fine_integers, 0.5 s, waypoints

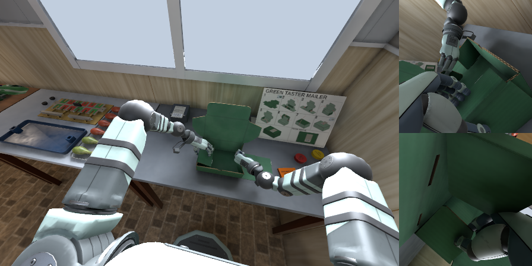R 577 -115 66, 95 -4 -31, 4 100 0, 0, tips 13 39 102, 14 47 105, 6 38 52, -8 36 47. L 522 78 71, 1 -17 -98, -5 98 -17, 50, tips 13 -7 105, 18 -69 105, 3 -70 105, -10 -70 103. Base. Camera 129 16 696, 64 13 -76, 21 -98 0
57668,-11514,6607,400,18909,-271,0,1348,3899,10219,1361,4737,10499,551,3781,5233,-830,3645,4709,52210,7770,7088,-832,31205,-2717,5017,1264,-695,10486,1784,-6903,10540,342,-7041,10462,-1040,-7043,10250,0,0,0

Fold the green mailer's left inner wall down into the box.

57338,-11763,6044,360,18943,-405,24,1744,6241,8875,1968,1940,8906,549,3783,5224,-829,3654,4711,52241,8582,4523,-799,31389,-39,2929,1273,-1539,10388,1786,-6327,10434,340,-6613,10451,-1041,-6505,10250,2,-4,0
